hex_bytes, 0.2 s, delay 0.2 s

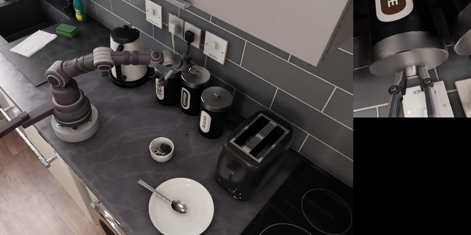R 83 681 833, 51 68 52, -71 0 70, 17. Camera 1780, 2 75 67, 100 -2 0

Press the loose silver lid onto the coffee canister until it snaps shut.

800800800800800800FFF
